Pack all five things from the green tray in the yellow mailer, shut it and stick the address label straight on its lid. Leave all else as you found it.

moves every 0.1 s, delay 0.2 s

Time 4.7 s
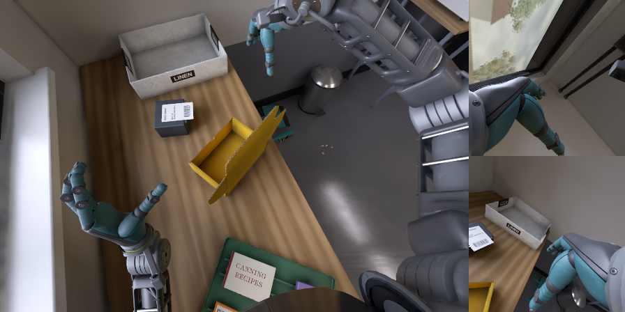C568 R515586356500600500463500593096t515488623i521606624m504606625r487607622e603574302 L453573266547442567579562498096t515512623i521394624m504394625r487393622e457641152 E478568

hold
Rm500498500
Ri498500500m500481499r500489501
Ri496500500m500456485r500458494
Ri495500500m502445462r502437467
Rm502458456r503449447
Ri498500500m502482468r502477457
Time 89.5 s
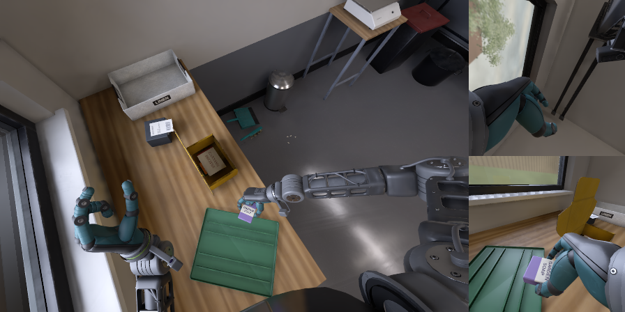C568 R510690273476587456412500548035t515511624i515576625m506545563r490543555e622606277 L448576262516446583558573536025t515481624i516425626m506456574r490460566e463639148 E478568

R476499548501512500500
R475500547501512500500
R473502546500512500500e476514509
R472503545500511500500
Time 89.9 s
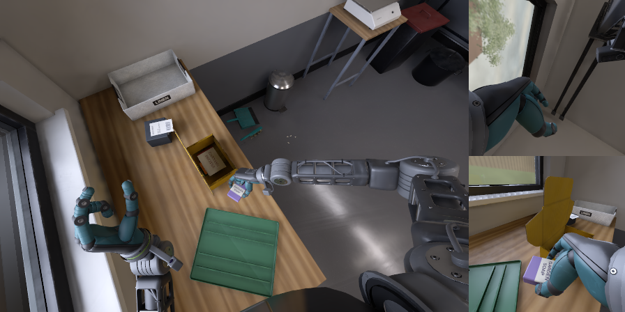C568 R499690293469587461422500562035t515511624i515576625m506545563r490543555e615612280 L448576262516446583558573536025t515481624i516425626m506456574r490460566e463639148 E478568

R471503544501511500500
R469504542501511500500
R468506540501511500500
R468509536501510500500
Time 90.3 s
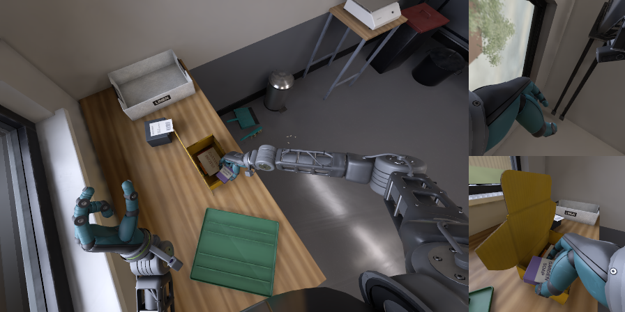C568 R488691310464586465431501573035t515511624i515576625m506545563r490543555e605616283 L448576262516446583558573536025t515481624i516425626m506456574r490460566e463639148 E478568

R471514531501509500500
R476520523501506500500
R481526515500504500500
R487530508
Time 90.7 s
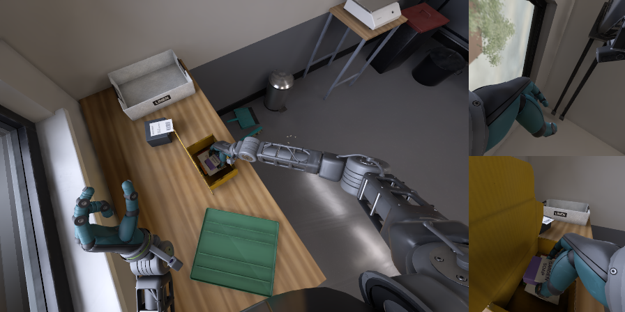C568 R474697325459586471442500582035t515511624i515576625m506545563r490543555e586624285 L448576262516446583558573536025t515481624i516425626m506456574r490460566e463639148 E478568

R491530503
R496526501501501499500
R498520500e487502500
R499513500e491499502
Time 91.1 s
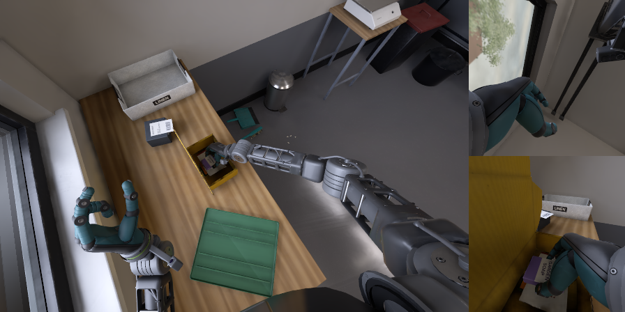C568 R469709327459587472444501583035t515511624i515576625m506545563r490543555e575627284 L448576262516446583558573536025t515481624i516425626m506456574r490460566e463639148 E478568

R500507502t501508500i501492499e495499501
Rt500503500i500497500e498500500
Rt500499500i500501500
Rt500497500i500503500
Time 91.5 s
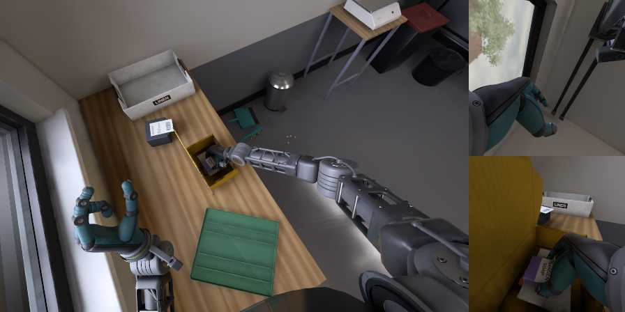C568 R469713327459587472444501583035t515510625i515576626m506545563r490543555e572627284 L448576262516446583558573536025t515481624i516425626m506456574r490460566e463639148 E478568

R500500500t500495500i500505500
Rt500493500i500510500m500499505r500498505
Rt500498500i500508500m500498507r500497506
Rt500501500m500498507r500498507
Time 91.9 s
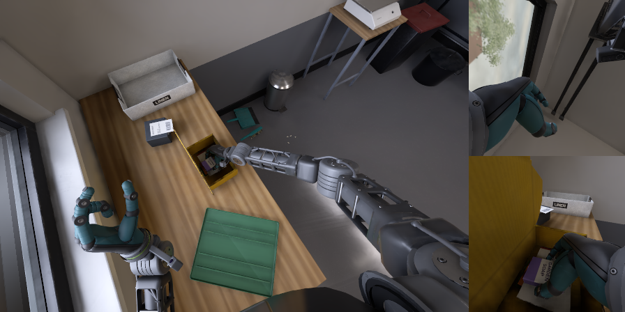C568 R469713327459587472444500583043t514505625i515582626m506544564r490542556e572627284 L448576262516446583558573536025t515481624i516425626m506456574r490460566e463639148 E478568

R500499500i500501500m500500506r500500506
R500497500m500501504
R501493500m500501503
R502486500r500500501
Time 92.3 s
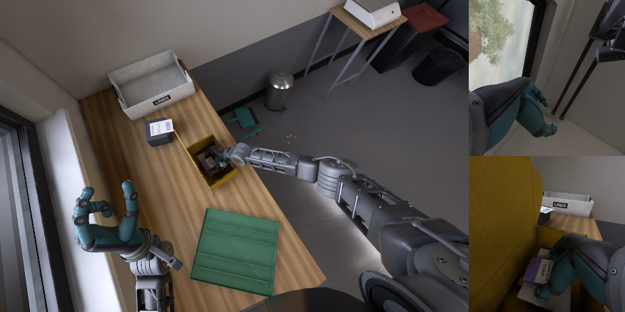C568 R469713327459587472444500583044t515506625i515587626m506543572r490540564e573627284 L448576262516446583558573536025t515481624i516425626m506456574r490460566e463639148 E478568

R504478500
R505469499
R507465499
R507465499
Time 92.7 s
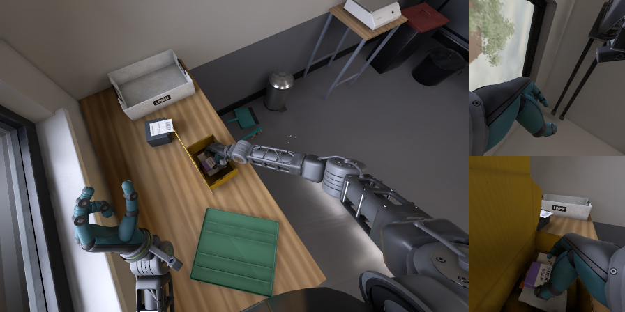C568 R470703327459587472444500583044t515506625i515587626m506544574r490540566e579626284 L448576262516446583558573536025t515481624i516425626m506456574r490460566e463639148 E478568

R505469499
R503476499
R501484500
R500492500
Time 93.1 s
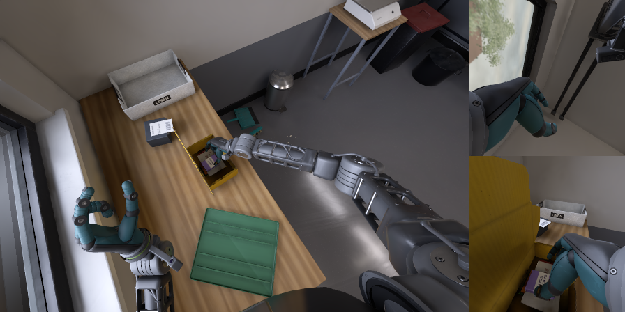C568 R473690327459587472445500583044t515506625i515587626m506544574r490540566e587623285 L448576262516447583558573536025t515481624i516425626m506456574r490460566e463639148 E478568

hold
hold
hold
B501500498
B505501491
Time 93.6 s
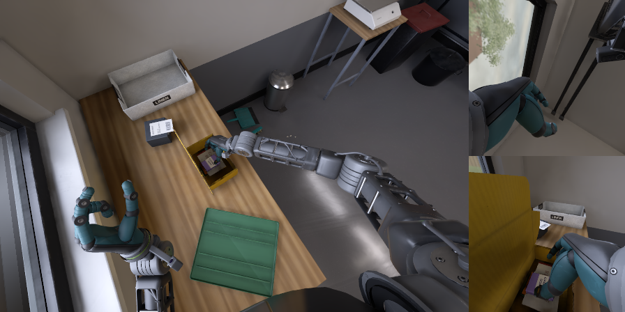C568 R473688327459587472444500583044t515506625i515587626m506544574r490540566e587623286 L448576262516446583558573536025t515481624i516425626m506456574r490460566e463639148 E478568

B510502480
B516502469
B521503459
B526506449
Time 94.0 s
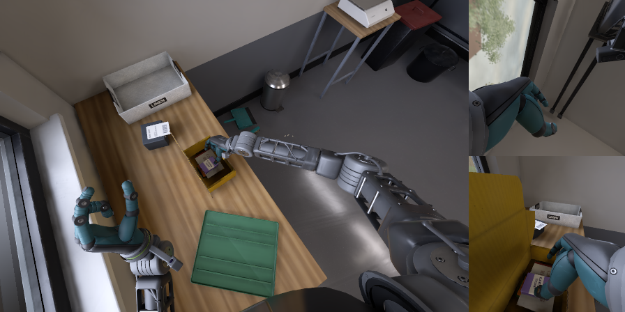C568 R480690330459587473446500584044t515506625i515587626m506544574r490540566e594624287 L454577266517447583558573535025t515481624i516425626m506456574r490460566e467641152 E478568

B531508441
B535510434
B538512429
B540515424
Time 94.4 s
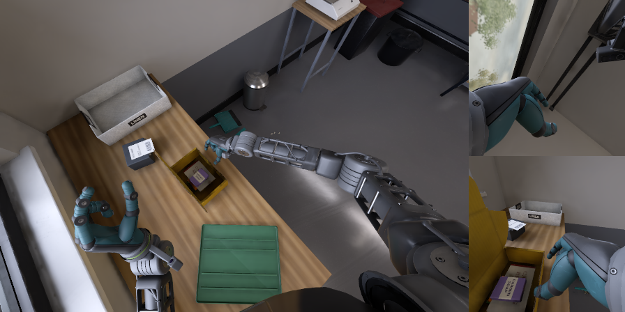C568 R479689335458587475449500586044t515506625i515587626m506544574r490540566e591623287 L451576271521446582560573533025t515481624i516425626m506456574r490460566e459640157 E478568

B540519420
B540522418
B540523418
B538525420
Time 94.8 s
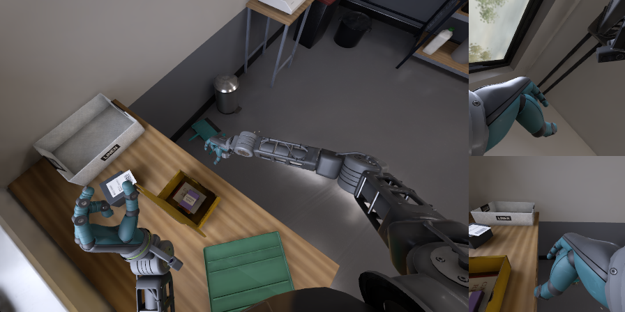C567 R478688335457587475449500586044t515506625i515587626m506544574r490540566e590623287 L450576272521446582560573533025t515481624i516425626m506456574r490460566e458639157 E478568

B534527423
B530528426
B526527431
B523524438
